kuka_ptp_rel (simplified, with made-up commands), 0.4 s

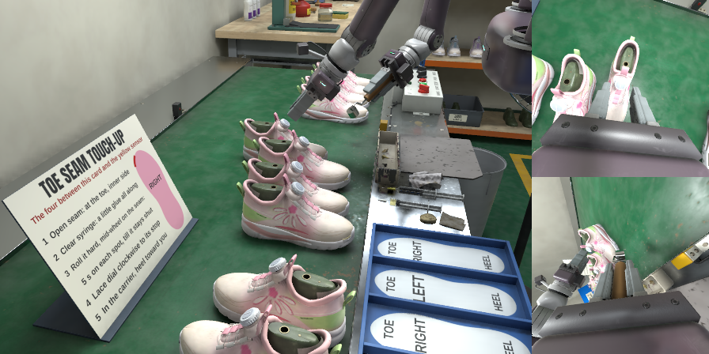R joints 37 35 71 68 -93 -53 -82, 410 -231 128, 50 63 -60, -37 -47 -80, 22. L joints -33 41 66 40 -80 28 -60, 545 -8 128, 59 16 -79, 25 -97 0, 36. Torso joints 852. Base. Camera 149 1017 512, 38 -81 -46, -91 -42 0

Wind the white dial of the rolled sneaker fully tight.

R: PTP_REL {A1 -0.05, A2 -0.03, A3 -0.02, A4 0.02, A5 0.03, A6 0.01, A7 0.04}
R: GRIP(12.2)
L: PTP_REL {A1 1.08, A2 -0.05, A3 3.10, A4 -4.32, A5 1.58, A6 -1.71, A7 9.81}
